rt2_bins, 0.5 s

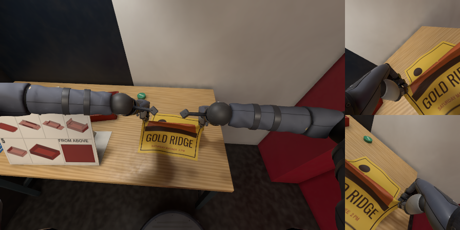R 510 -130 940, 2 0 -100, 100 -5 2, 0, tips 13 39 125, 18 52 126, 2 48 126, -12 47 122, -27 49 109. L 546 124 940, 2 -1 -100, -97 23 -2, 0, tips 15 -38 124, 20 -49 125, 3 -45 125, -13 -47 122, -28 -49 109. Base. Head 0 49. Camera 129 0 1440, 66 0 -75, 0 -100 0

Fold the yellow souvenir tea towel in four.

0 122 129 172 128 128 126 255 128 128 128 128 128 128 128 128 128 128 128 128 128 128 128 124 128 172 128 128 124 255 128 128 128 128 128 128 128 128 128 128 128 128 128 128 128 128 128 128 128 128
